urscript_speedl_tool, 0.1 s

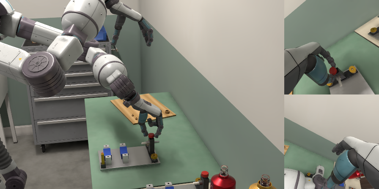R -51 369 1521, 0 100 0, 100 0 3, 119, tips 21 -14 152, 30 130 154, 6 130 155. L 28 776 1481, 1 100 0, -98 1 -18, 10, tips 11 -37 153, 34 -79 155, 9 -55 88. Camera 892, -1 37 93, 100 2 0

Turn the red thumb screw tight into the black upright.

speedl(in_tool([0.000, 0.000, 0.000, 0.00, 0.00, 0.00]), a=5) # right
rq_move(0) # right
set_thumb([0.000, 0.000, 0.000]) # right
set_index([0.000, 0.000, 0.000]) # right
set_middle([0.000, 0.000, 0.000]) # right
speedl(in_tool([0.000, 0.000, 0.000, 0.00, 0.00, 0.00]), a=5) # left
rq_move(228) # left
set_thumb([0.011, -0.031, -0.004]) # left
set_index([-0.004, 0.030, -0.004]) # left
set_middle([0.000, 0.000, 0.000]) # left
